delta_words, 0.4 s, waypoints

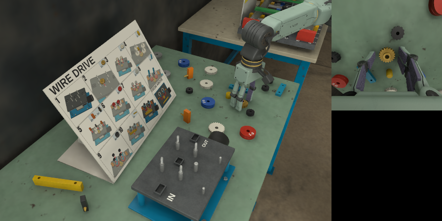R 266 626 793, 0 100 0, -79 0 -61, 58. Base. Camera 1467, 0 65 76, 100 0 0

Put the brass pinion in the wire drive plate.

R right 0 tipaway 0 close 46 B500500500
